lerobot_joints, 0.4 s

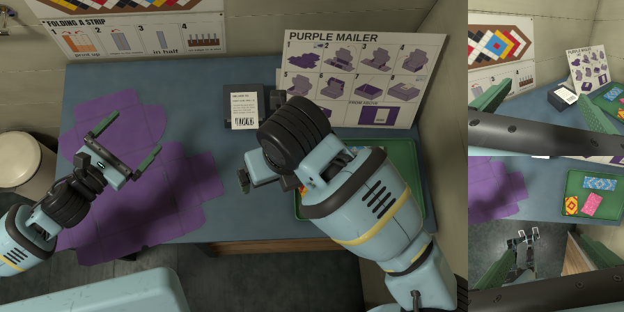R joints 21 136 32 93 139 -104 26, 389 -361 1271, 0 0 -100, 0 -100 0, 110. L joints 108 17 -76 93 38 -29 32, 617 -126 1119, 57 -80 -16, -82 -54 -20, 110. Torso joints 405. Base. Camera 243 -239 1945, 29 -9 -95, -33 -95 -1
{"right_j1.pos": 20.7, "right_j2.pos": 136.5, "right_j3.pos": 32.0, "right_j4.pos": 92.9, "right_j5.pos": 139.1, "right_j6.pos": -103.6, "right_j7.pos": 25.5, "right_grip.pos": 100, "left_j1.pos": 108.0, "left_j2.pos": 17.3, "left_j3.pos": -76.0, "left_j4.pos": 93.4, "left_j5.pos": 37.9, "left_j6.pos": -28.6, "left_j7.pos": 31.9, "left_grip.pos": 100, "t1.pos": 404.7, "forward.pos": 0.0, "left.pos": 0.0, "turn_left.pos": 0.0}

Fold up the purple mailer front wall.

{"right_j1.pos": 20.7, "right_j2.pos": 136.4, "right_j3.pos": 32.0, "right_j4.pos": 93.0, "right_j5.pos": 139.0, "right_j6.pos": -103.5, "right_j7.pos": 25.5, "right_grip.pos": 100, "left_j1.pos": 108.3, "left_j2.pos": 18.9, "left_j3.pos": -78.9, "left_j4.pos": 92.0, "left_j5.pos": 56.8, "left_j6.pos": -46.7, "left_j7.pos": 46.6, "left_grip.pos": 100, "t1.pos": 405.4, "forward.pos": 0.0, "left.pos": 0.0, "turn_left.pos": 0.0}
